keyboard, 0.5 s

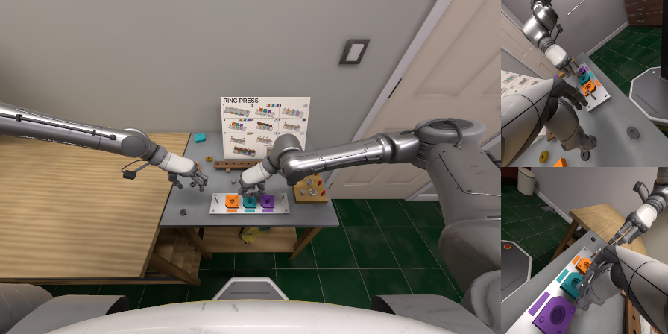R 8 551 324, 1 100 0, -99 1 -15, 4, tips 17 37 122, 18 66 123, 7 48 68, -11 46 61. L -219 515 339, 1 100 0, -100 1 -1, 63, tips 12 -11 134, 25 -90 136, 7 -91 135, -11 -43 71. Base. Head 0 50. Camera 607, 0 77 64, 100 0 0

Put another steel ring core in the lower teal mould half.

R> a9 f10 s5 e7 x4 middle 0 1 -1 ring 0 2 -1
